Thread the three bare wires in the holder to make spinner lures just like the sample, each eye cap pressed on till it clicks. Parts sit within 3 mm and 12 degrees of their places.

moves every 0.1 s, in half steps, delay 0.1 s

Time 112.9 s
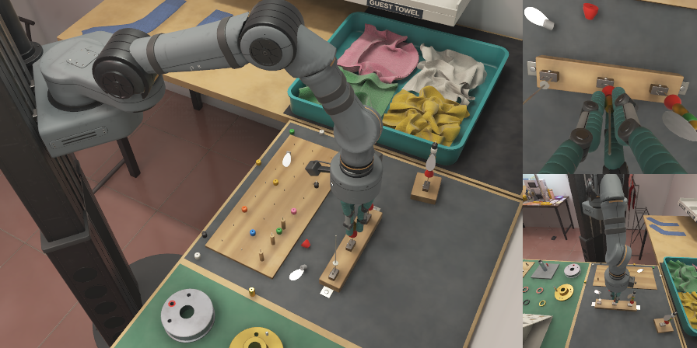C548 R526753430500600500468500595012e491633439

hold
R500500500
hold
hold
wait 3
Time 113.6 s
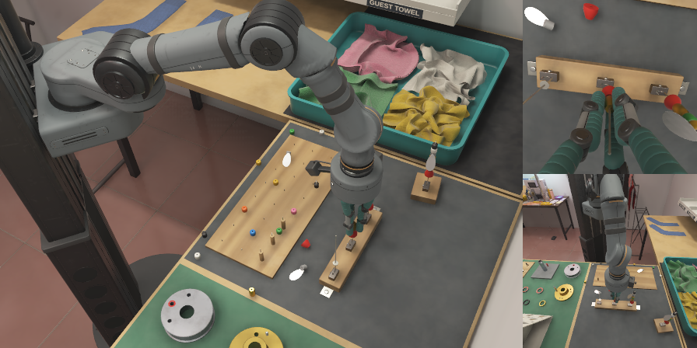C548 R526753430500600500468500595012e491633439

R499500502500500500514
R499500502500500500513
hold
hold
R500494500
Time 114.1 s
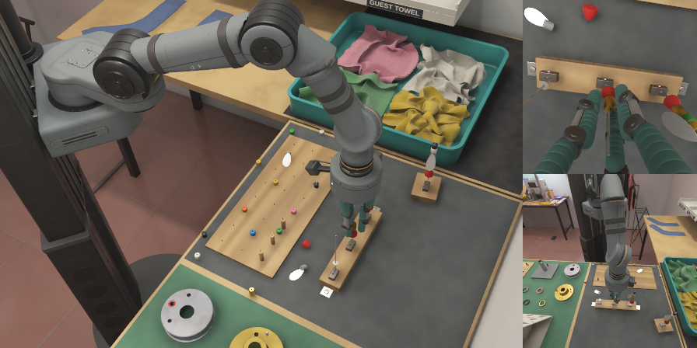C548 R525753430500600500468500595025e491632439

R498470499
R491444509
R482436542500504500500
R474446576500508500500
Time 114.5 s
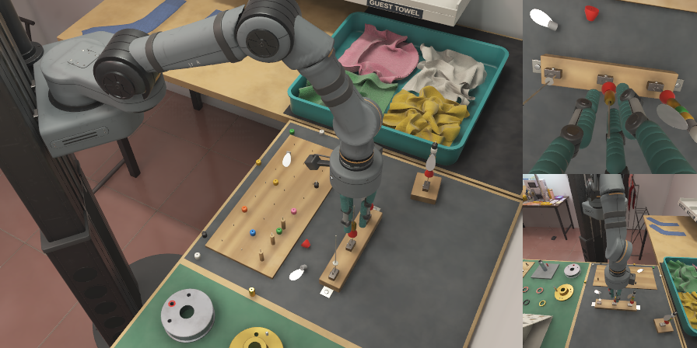C548 R524745432500600500469500595025e487623442

R469484600499512502500
R467518609501516503500
R469532614501518503500
R471530615501518503500
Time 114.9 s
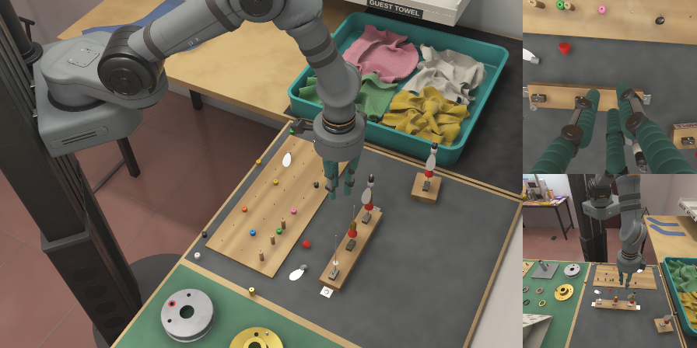C548 R517743453500600500479500598025e489618458

R469532618502520501500
R465534617500520500500
R464536614500522500500
R467534613502522501500
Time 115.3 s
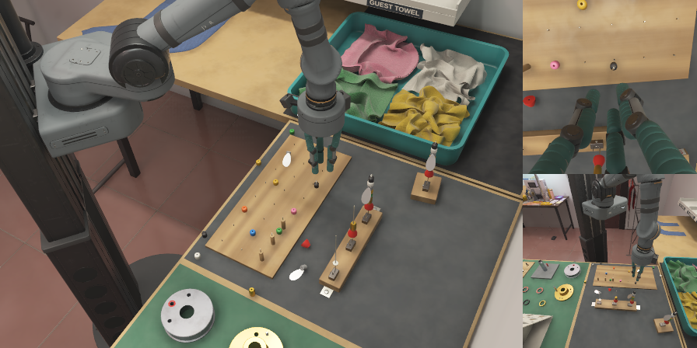C548 R510751478500600499493501600025e492621478

R468532611502522501500
R469530609500520500500
R465530612500518500500
R465530612500518500500
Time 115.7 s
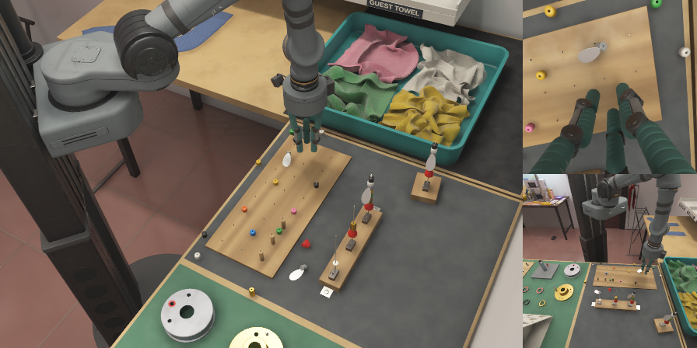C548 R503758502499600500509501600025e491627501

R471528606501516498500
R478528591501512498500
R486530565500506500500
R494528539500504500500
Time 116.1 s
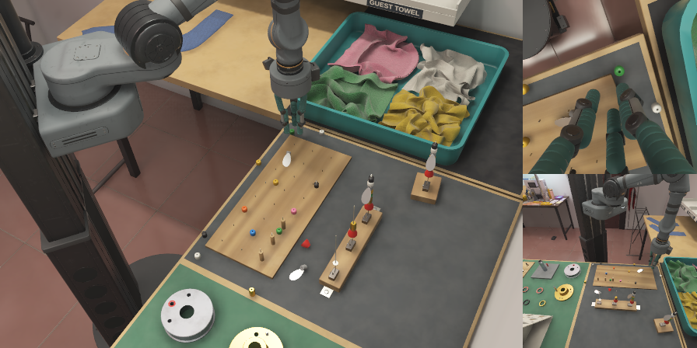C548 R497764524500600500519500598025e488633519

R499516515
R501504503
Re494500490
hold
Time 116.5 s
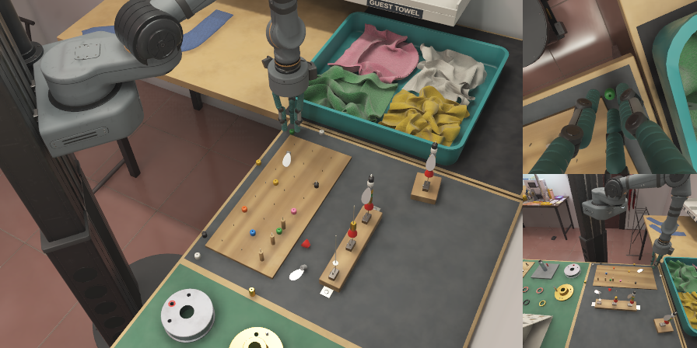C548 R496767527500600500521500598025e487635521

hold
hold
R503514504
R502526505
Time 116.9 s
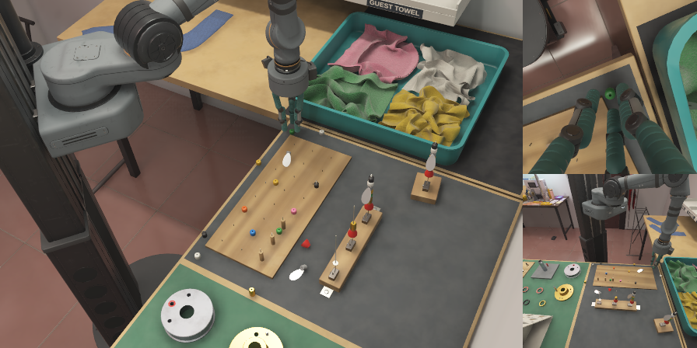C548 R496768527500600500521500598025e487636520

R500526504
R500518504
hold
R500502500
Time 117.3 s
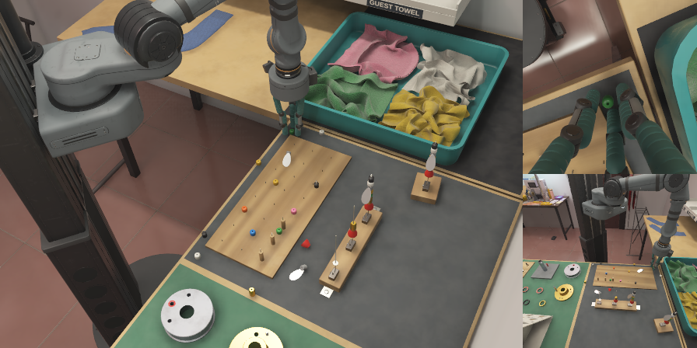C548 R496773528500600500521500598025e488640522

hold
hold
R500500500500500500482
hold
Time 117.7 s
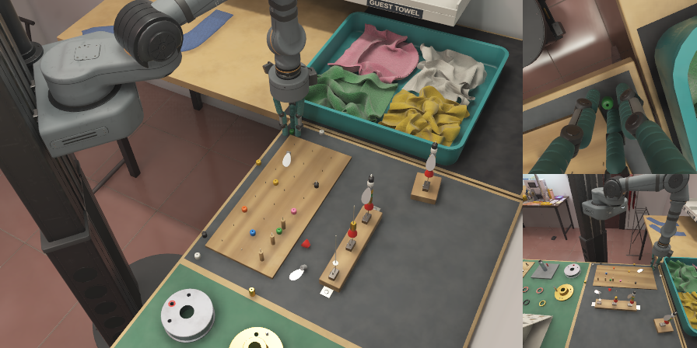C548 R496773528500600500520500598023e488640522

hold
hold
hold
hold
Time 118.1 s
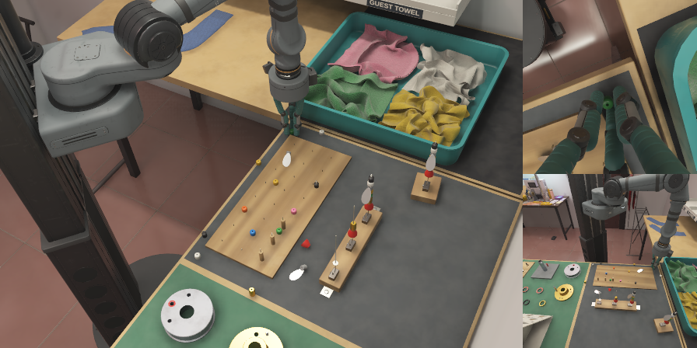C548 R496773528500600500521500598013e488640522

hold
hold
hold
hold
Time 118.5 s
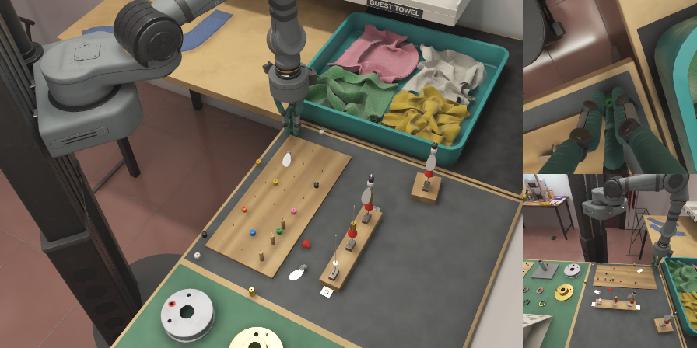C548 R496773528500600500520500598012e488640522

R502478487e496478480
R506456470
R516446439
R525448412
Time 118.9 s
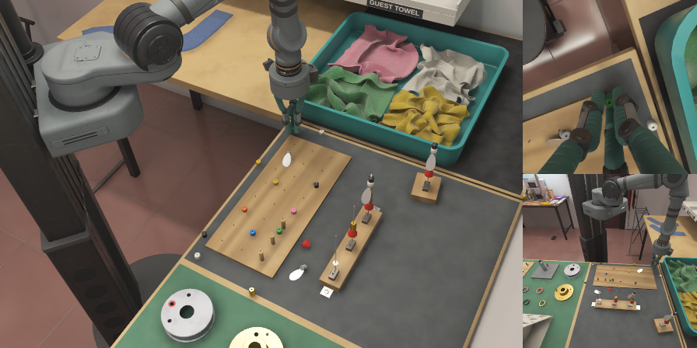C548 R498765521500600500520500598012e488633514

R530452397
R532454393
R531456395
R533458396
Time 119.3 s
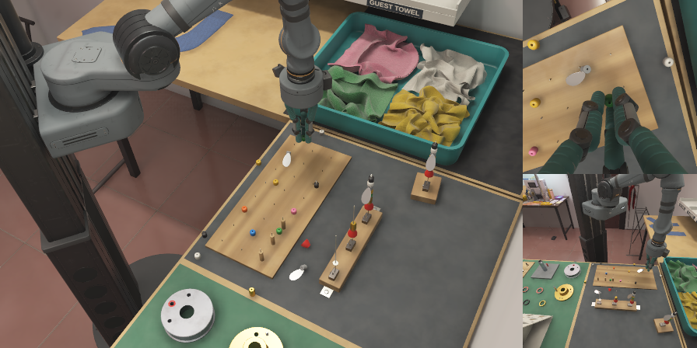C548 R505755499500600500520500598012e491624493

R537456393
R537452391
R532452389
R527454391
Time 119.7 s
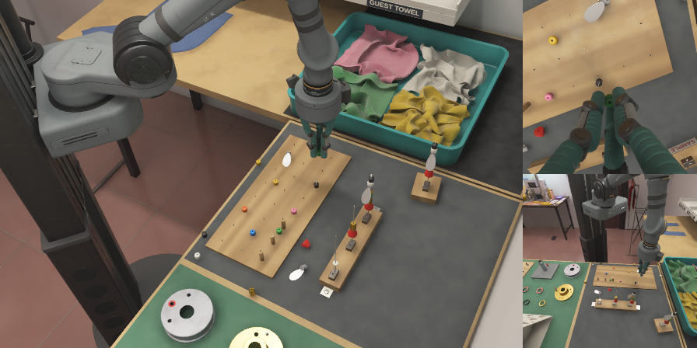C548 R513744475500600500520500598012e489616472

R529458392
R529462390
R529462390
R527462391
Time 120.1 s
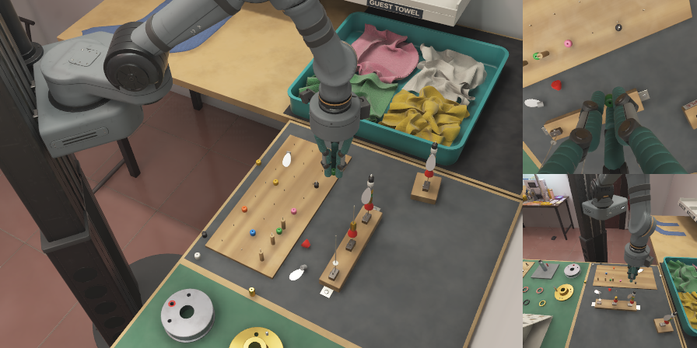C548 R519735451500600500520500598012e485613455

R526466397
R525476408
R522492433
R517504461
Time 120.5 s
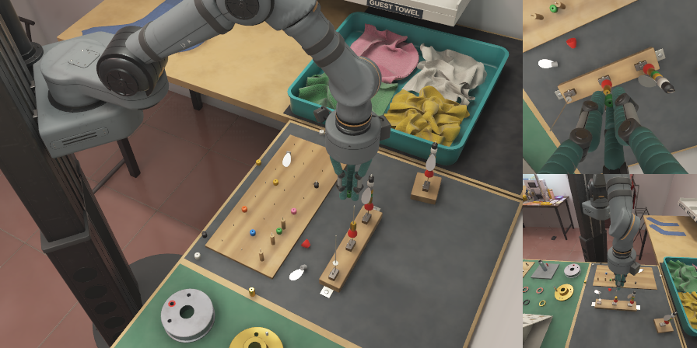C548 R525730432499600501520499598012e484615443

R510506485
hold
hold
hold
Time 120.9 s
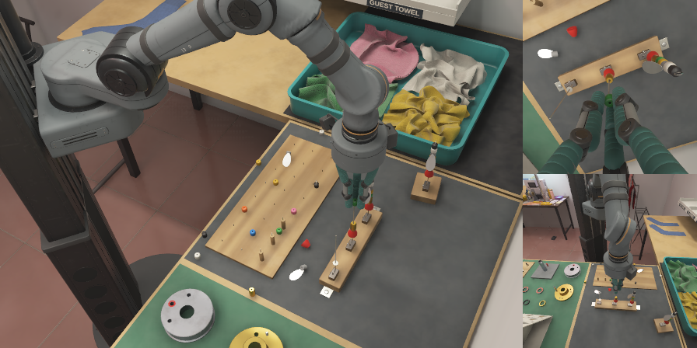C548 R526731430500600500521500598012e484617442

R500500500
hold
R498502499
R498506499
R497510501
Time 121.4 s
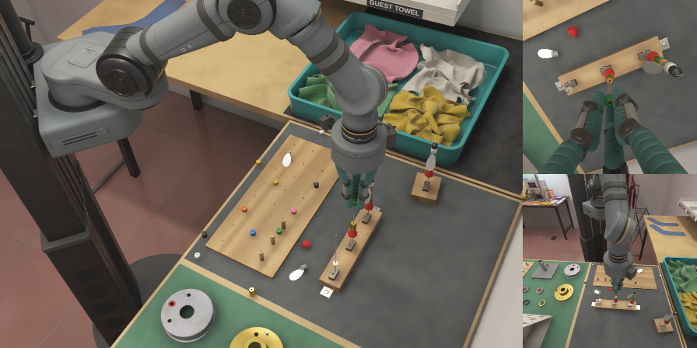C548 R526731430500600500520500598012e484617442

R499512502
R499510502
R499506502
hold
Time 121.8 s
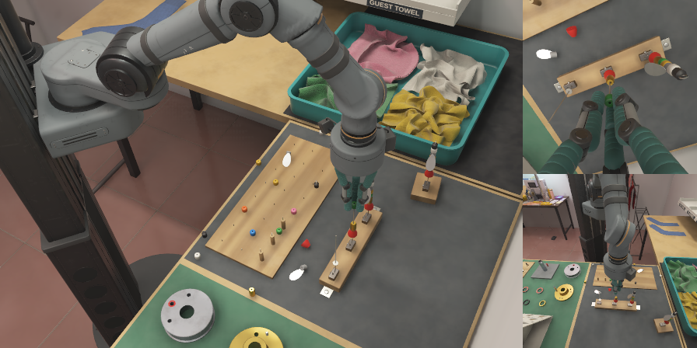C548 R525733430500600500520500598012e485618442

hold
R500518500
R500538500
R500552500
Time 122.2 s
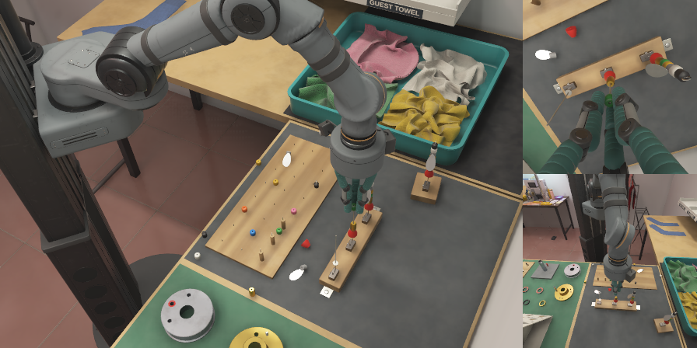C548 R525737430500600500521500598012e486621441

R500556500
R500546500
R498530499
R500514500
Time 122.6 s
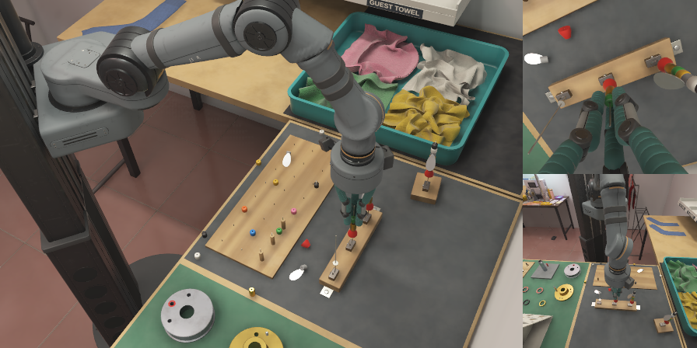C548 R525747430499600500520500598012e489627440

hold
R500502500
hold
R500502500500500500514
hold
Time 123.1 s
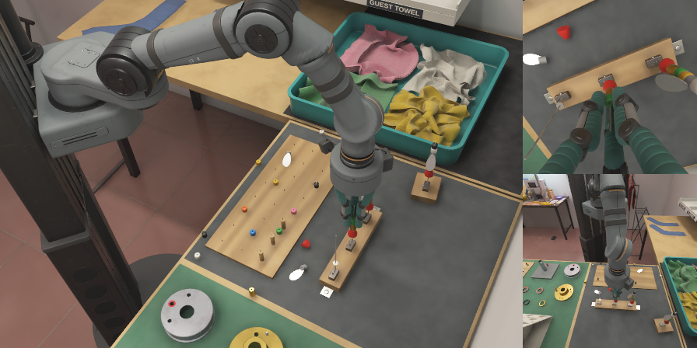C548 R525747430500600500520500598013e490627440

hold
hold
R501494498
R501470498
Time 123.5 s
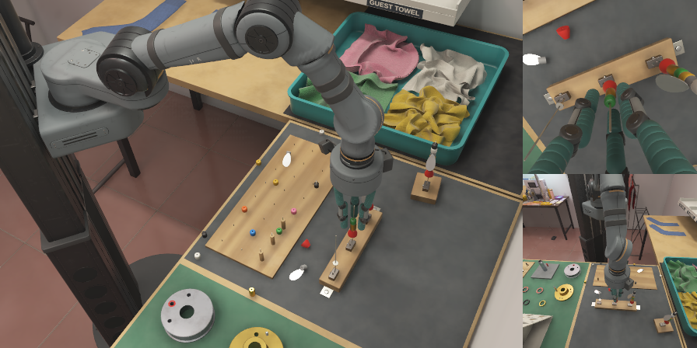C548 R525747430500600500520500598026e489627440

R501442498
R498412504
R489402513
R471436541500494500500
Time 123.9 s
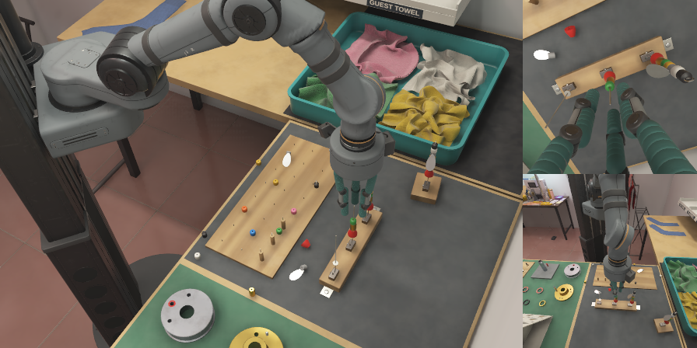C548 R525730430501600500521500598026e483615442

R450484567501490503500
R440526582501488503500
R437552583499484502500
R435566582499482502500e515512543
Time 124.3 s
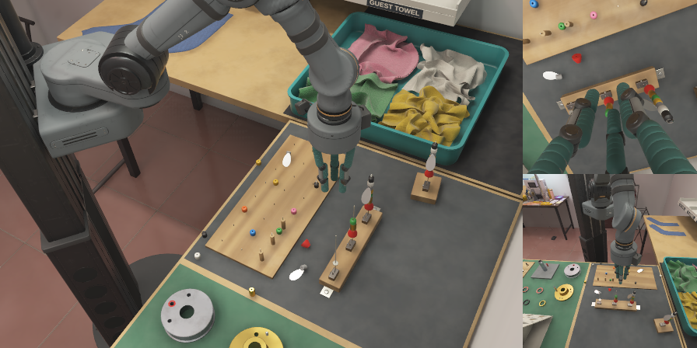C548 R513733446500600499511501599026e481609451

R435568582502482501500
R434564575502482501500
R435560573502482501500
R440562577502482501500
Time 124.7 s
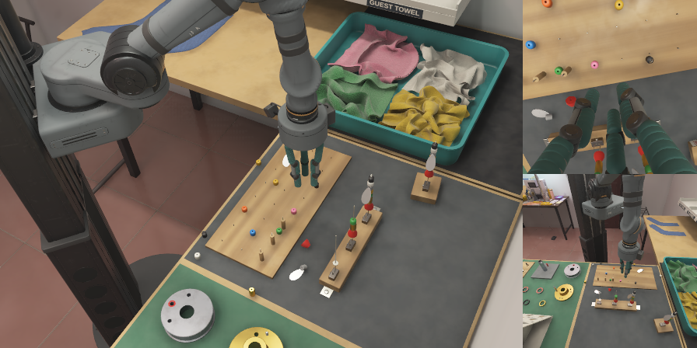C548 R498747463500600500498500600026e486616462

R443564577500484500500
R449560568500488500500
R454554558502490501500
R467544540502492501500
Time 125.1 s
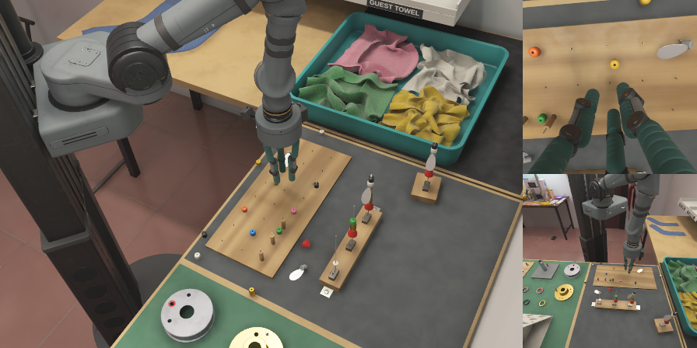C548 R487761478500600499487501599026e492628479

R478532523
R489518508
R496506503
hold
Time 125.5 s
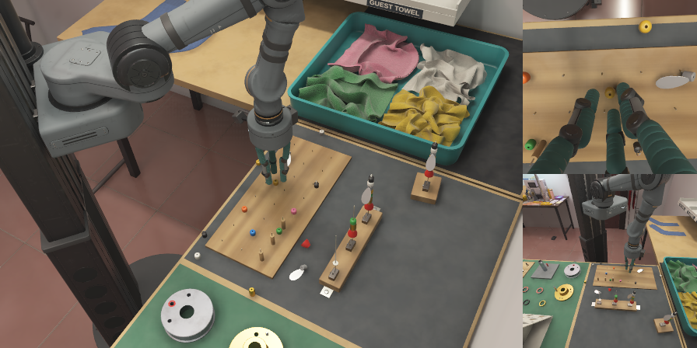C548 R484765481500600500486500599026e493633484

hold
R500514500
R500526500
R498526499
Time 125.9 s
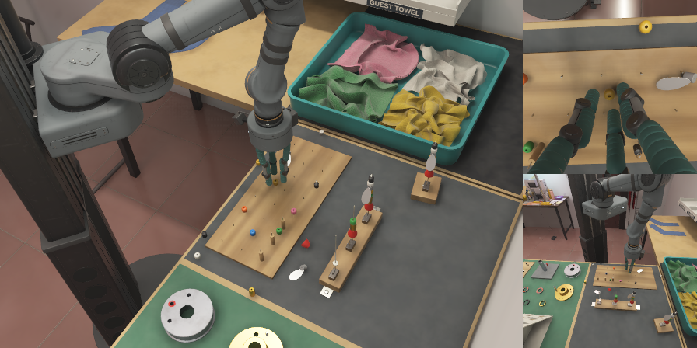C548 R484768481500600500486500599026e494636484

R498518499
hold
R500502500
hold
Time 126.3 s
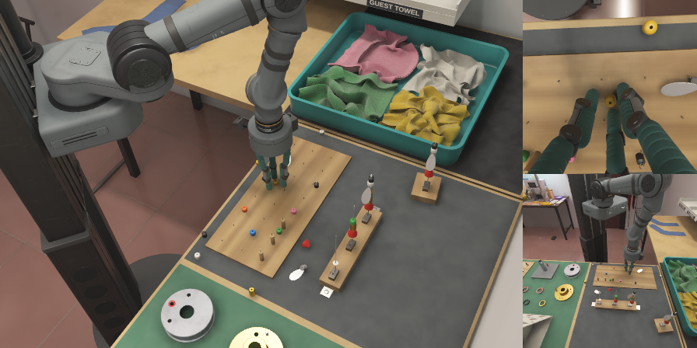C548 R484771481500600500486500599026e495639484

hold
R500500500500500500481
hold
hold
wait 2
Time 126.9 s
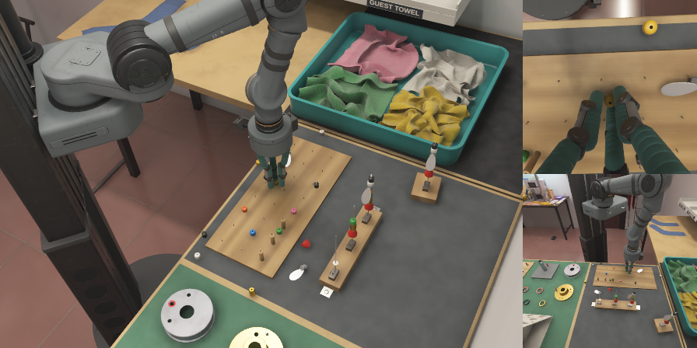C548 R484771481500600500486500599013e495639484

hold
hold
hold
R504484495
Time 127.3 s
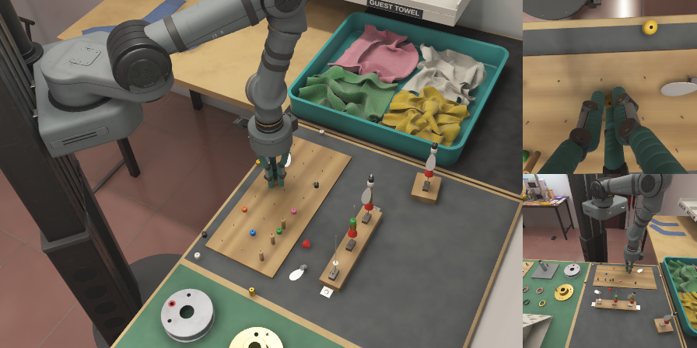C548 R484771481500600500486500599012e495639484

R512456484
R528436460
R549428431
R565428414
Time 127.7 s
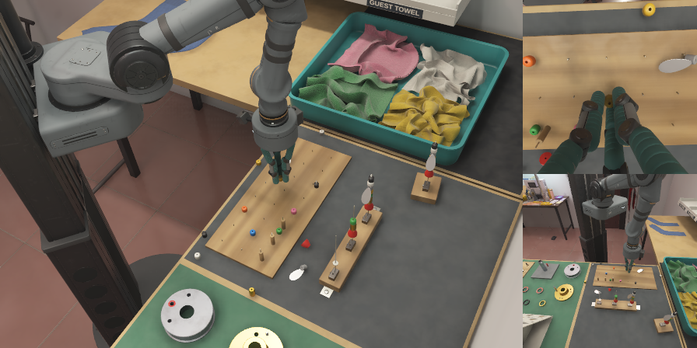C548 R490758473500600500486500599012e492625473

R570430412
R573432415
R575432414
R577430406
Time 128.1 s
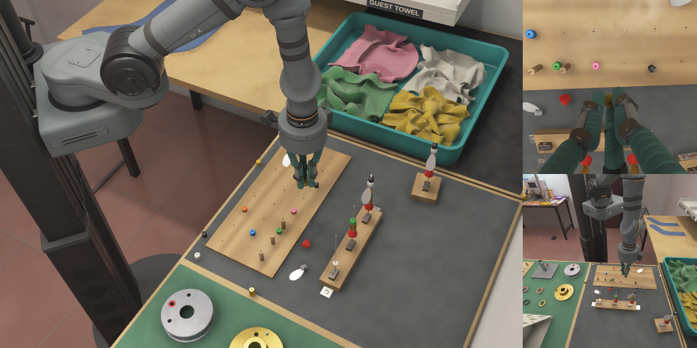C548 R506743454500600500486500599012e485614455

R575428405
R573430411
R568438415
R553466432
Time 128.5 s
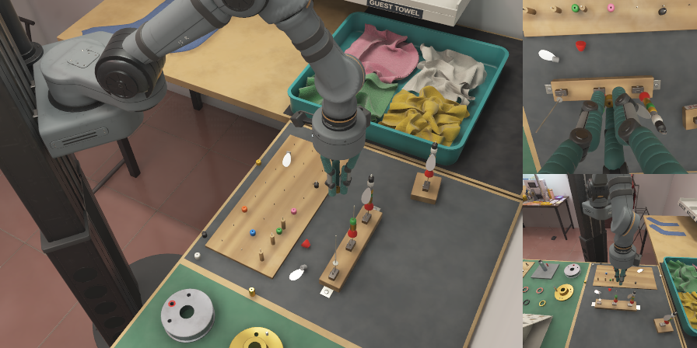C548 R521728436499600501486499599012e481612444

R534506457
R517524479
hold
R501502498
